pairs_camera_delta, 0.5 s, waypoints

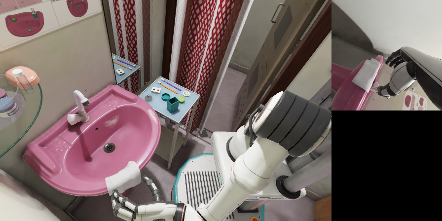R -128 301 701, -59 -46 66, -80 41 -44, 96, tips 21 8 176, 30 125 178, 6 125 178, -18 126 173, -39 129 154. Base. Camera 1572, 7 -65 -75

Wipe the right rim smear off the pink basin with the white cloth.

position x=-7 y=+41 z=+50 rotation rx=+14.5 ry=-7.3 rz=+7.3 grip=+1 thumb thumb_x=+0 thumb_y=+0 thumb_z=+0 index index_x=+0 index_y=-1 index_z=+0 ring ring_x=+0 ring_y=+0 ring_z=+0 little little_x=+0 little_y=+0 little_z=+1 | base forward=+1 left=-1 turn_left=+0.0
